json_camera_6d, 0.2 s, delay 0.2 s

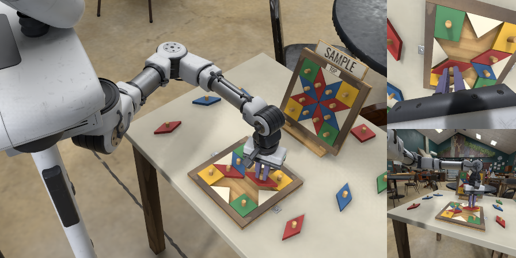R 200 133 1348, 3 69 72, -89 -31 33, 11. Base. Camera 1921, -2 -70 -71
{"arm": {"position": [0.200, 0.133, 1.348], "rotation": [-0.452, 0.653, -0.608, -0.891, -0.310, 0.331], "gripper": 0.011}, "base": [0.000, 0.000, 0.000]}

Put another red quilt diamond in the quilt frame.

{"arm": {"position": [0.201, 0.145, 1.357], "rotation": [-0.455, 0.689, -0.565, -0.889, -0.312, 0.335], "gripper": 0.000}, "base": [0.000, 0.000, 0.000]}
